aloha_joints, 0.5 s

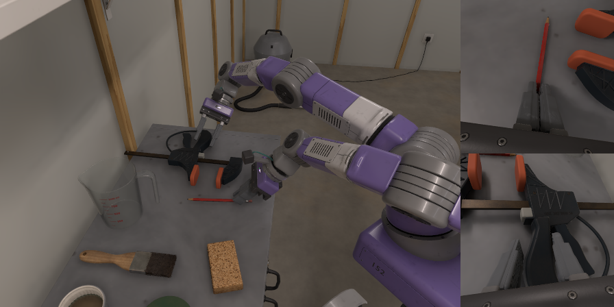R joints 77 55 -23 43 62 91 24, 229 -707 35, 69 30 -66, 64 -67 37, 41. L joints -57 88 34 64 83 -53 90, 272 -461 18, 51 -39 -76, -61 -79 0, 6. Torso joints 249. Camera 631 32 685, -43 -63 -65, -82 57 -2
[-0.999, 1.543, 0.601, 1.120, 1.456, -0.928, 1.575, 0.06, 1.351, 0.964, -0.402, 0.744, 1.089, 1.593, 0.427, 0.44, 0.249]

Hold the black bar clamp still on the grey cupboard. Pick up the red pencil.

[-0.976, 1.518, 0.630, 1.128, 1.481, -0.914, 1.555, 0.00, 1.354, 0.971, -0.401, 0.732, 1.090, 1.594, 0.432, 0.34, 0.249]
